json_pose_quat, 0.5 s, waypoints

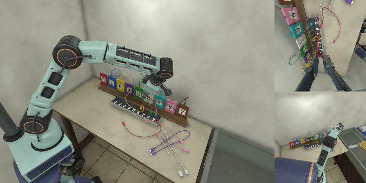R 509 -202 304, 18 47 -86, -88 -32 -36, 15. Base. Camera -19 -635 865, 57 53 -62, 70 -72 3
{"arm": {"position": [0.509, -0.202, 0.304], "rotation": [0.256, -0.812, 0.522, 0.057], "gripper": 0.015}, "base": [0.000, 0.000, 0.000]}

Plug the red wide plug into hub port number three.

{"arm": {"position": [0.507, -0.218, 0.422], "rotation": [0.196, -0.821, 0.527, -0.095], "gripper": 0.000}}
